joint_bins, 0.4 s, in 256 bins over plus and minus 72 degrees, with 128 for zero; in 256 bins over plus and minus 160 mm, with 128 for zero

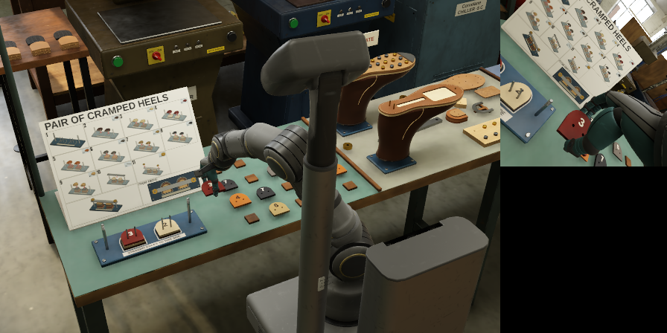R joints -73 23 -61 114 21 20 3, 505 130 127, 0 -1 -100, 100 -1 0, 49, tips 13 8 104, 18 69 105, 3 70 105. Torso joints 523. Base. Camera -726 586 1133, 74 -34 -59, -43 -90 -2

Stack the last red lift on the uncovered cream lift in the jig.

125 149 135 105 132 138 146 110 128 121 130 128 133 129 128 130 129 128 128 128 128
